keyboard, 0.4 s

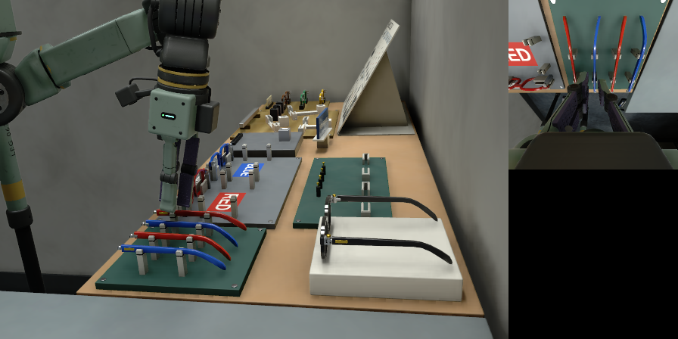R -127 235 655, -20 98 5, -21 0 -98, 16. Camera 1119, -2 30 95, 100 7 0

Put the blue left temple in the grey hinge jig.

> s2
